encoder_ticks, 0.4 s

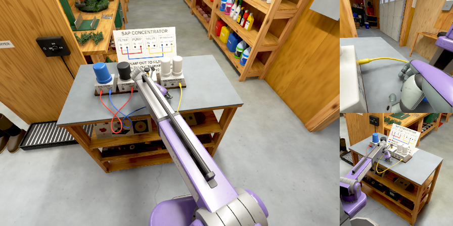R joints -17 88 262 -39 -113 161, 742 62 870, 30 -38 -87, -78 -62 0, 28, tips 16 16 107, 16 80 106, 6 36 87, -9 32 78, -18 32 70. Torso joints 565. Base. Camera 33 159 1541, 64 -11 -76, -16 -99 0
1855,3049,262,1602,762,3877,28,16,16,107,16,80,106,6,36,87,-9,32,78,-18,32,70,565,0,0,2048

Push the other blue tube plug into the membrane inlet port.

1854,3050,261,1602,762,3877,28,16,15,107,16,80,106,6,37,87,-8,32,77,-18,32,70,584,0,0,2048
